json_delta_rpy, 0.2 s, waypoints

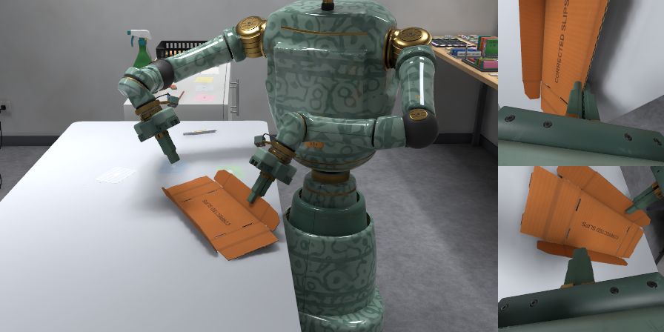R 542 -233 887, -2 50 -87, -2 87 50, 0. L 515 -12 808, 48 -32 -82, -68 46 -57, 1. Base. Camera 1640 591 1405, -81 -45 -37, -48 88 0

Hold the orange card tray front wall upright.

{"right": {"position": {"x": 1.4, "y": -9.4, "z": -0.3}, "rotation": {"roll": -2.9, "pitch": 0.1, "yaw": 0.0}}, "left": {"position": {"x": -11.2, "y": -11.9, "z": -0.5}, "rotation": {"roll": 0.5, "pitch": 0.2, "yaw": 9.5}, "grip": 0.00}}
